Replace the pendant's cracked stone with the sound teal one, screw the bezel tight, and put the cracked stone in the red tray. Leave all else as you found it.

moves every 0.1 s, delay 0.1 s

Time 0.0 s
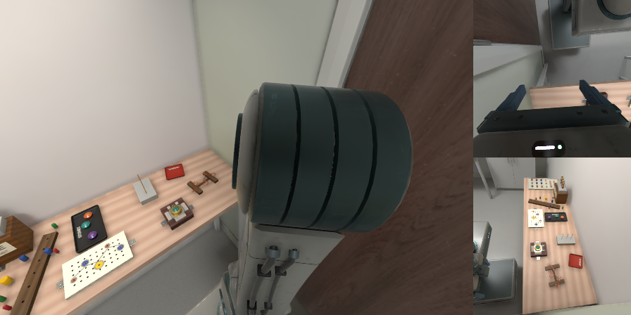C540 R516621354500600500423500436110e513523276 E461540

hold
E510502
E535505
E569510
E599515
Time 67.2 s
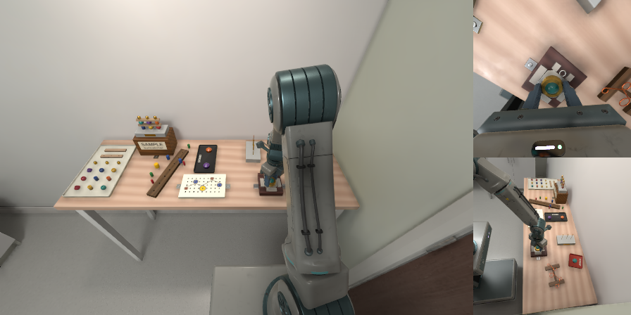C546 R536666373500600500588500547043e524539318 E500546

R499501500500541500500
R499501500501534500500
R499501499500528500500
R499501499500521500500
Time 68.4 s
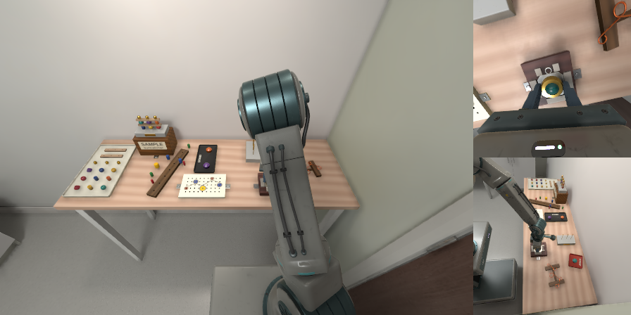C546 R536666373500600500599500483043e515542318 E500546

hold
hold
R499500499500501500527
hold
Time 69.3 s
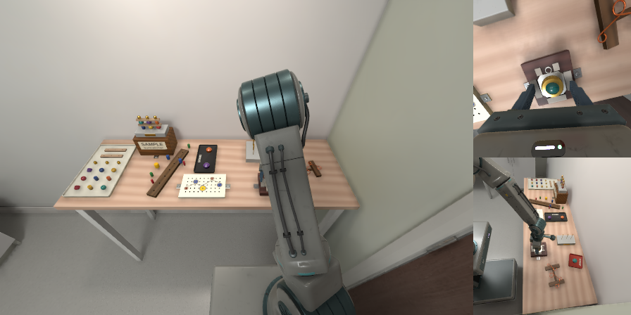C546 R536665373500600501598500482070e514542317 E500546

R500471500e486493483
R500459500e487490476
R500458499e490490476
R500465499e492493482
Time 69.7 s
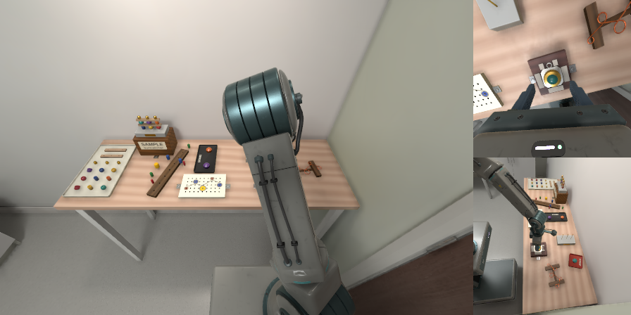C546 R536649373500600501598500482070e509538309 E500546

R500478500499500500500e493497490
R500489500e494500496
Re496501500
hold
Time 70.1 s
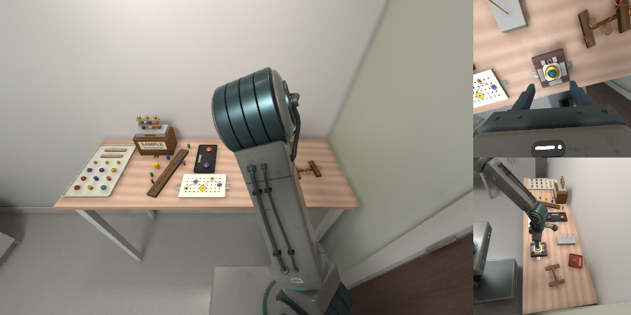C546 R536643373500600500598500482070e506537306 E500546

hold
hold
hold
hold
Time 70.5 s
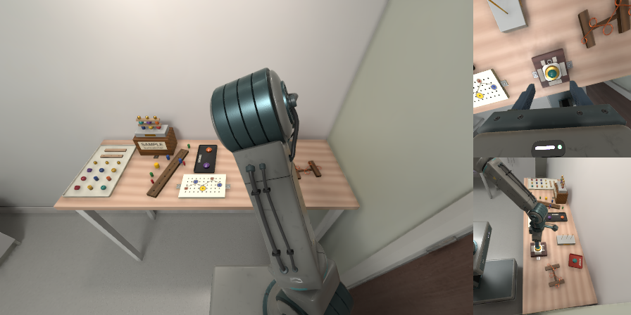C546 R536643373500600500598500482070e506537306 E500546

hold
hold
hold
hold
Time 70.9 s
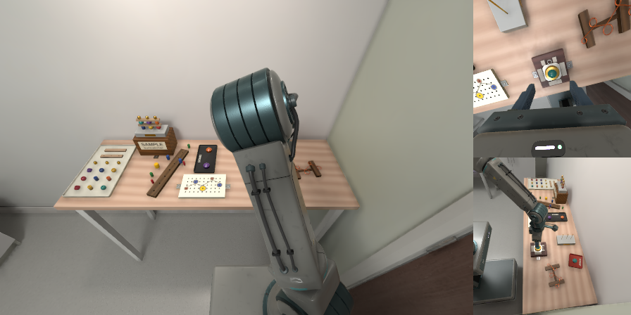C546 R536643373500600500598500482070e506537306 E500546

done
